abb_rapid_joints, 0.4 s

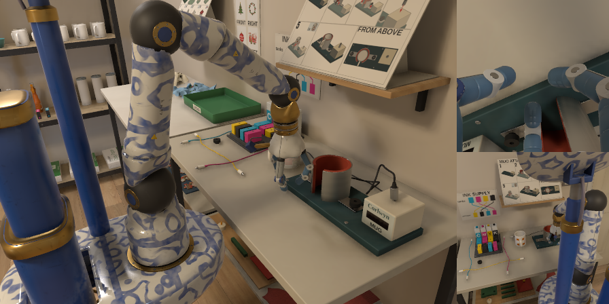R joints 64 7 62 124 -7 49 -30, 415 -25 89, 8 2 -100, 84 53 8, 36, tips 0 -27 145, 21 12 144, -23 13 144. Torso joints 411. Base. Camera -67 -675 561, 39 82 -43, 89 -46 -6
MoveAbsJ [64.3,7.2,62.4,123.5,-6.6,48.8,-30.2], vmax, fine, tool0;
g_MoveTo 35.9;
Set_thumb [0.0,-26.8,144.6];
Set_index [21.3,12.4,144.0];
Set_middle [-22.9,13.1,143.8];
Set_torso [411.2];
Set_base [0.0,0.0,0.0];

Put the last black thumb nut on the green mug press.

MoveAbsJ [51.0,9.1,67.6,123.7,-10.3,49.5,-4.6], vmax, fine, tool0;
g_MoveTo 26.8;
Set_thumb [0.0,-30.1,146.4];
Set_index [25.5,15.0,146.1];
Set_middle [-25.6,14.8,145.9];
Set_base [-0.1,0.0,0.0];
